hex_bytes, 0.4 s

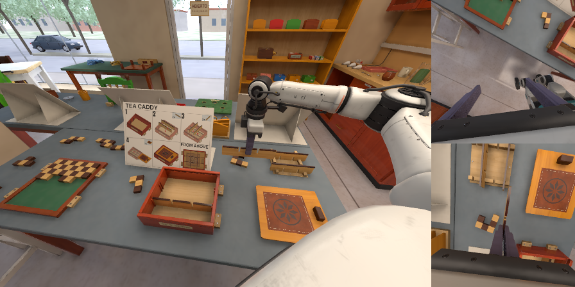R 136 409 440, 1 100 0, -13 1 -99, 4. L -480 223 -9, 0 100 0, 88 0 48, 128. Base. Head -29 40. Camera 539, 0 64 77, 100 0 0

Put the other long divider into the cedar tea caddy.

423A8D7E2800800800FFE800800800800800800000800800800800800
